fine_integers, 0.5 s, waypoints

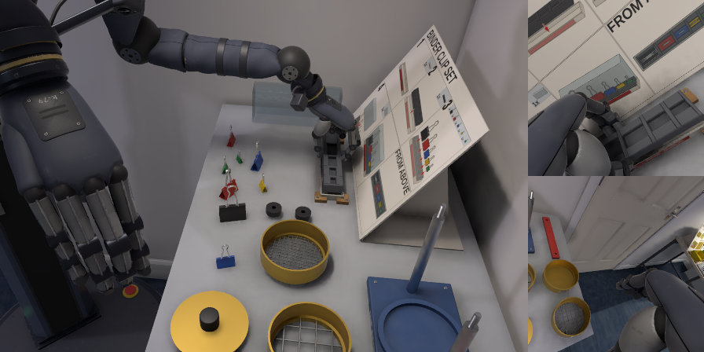R 507 43 1128, 0 0 -100, 100 0 0, 96, tips 15 -12 123, 21 106 124, 4 106 125, -13 107 122, -28 104 102. L 290 596 840, 1 -1 -100, -68 -74 0, 34, tips 15 -21 124, 23 -70 125, 6 -71 125, -10 -42 56, -22 -42 51. Base. Camera 824 -30 1436, -60 49 -64, 61 79 3
50658,4287,112767,-22213,-22210,16,9600,1495,-1203,12306,2111,10564,12424,395,10632,12533,-1254,10668,12163,-2815,10435,10223,28985,59560,83996,29225,-11354,242,3402,1464,-2138,12417,2337,-7029,12523,577,-7051,12514,-1038,-4222,5616,-2188,-4186,5127,0,0,0

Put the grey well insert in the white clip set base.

50670,4263,112765,-22212,-22209,13,9600,1492,-1200,12307,2112,10562,12425,393,10631,12533,-1256,10666,12164,-2816,10434,10224,28998,59562,82697,29221,-11363,228,1941,1810,-5201,11428,2185,-5527,12112,532,-5650,12011,-1059,-4247,5582,-2135,-4146,5166,-13,1,2
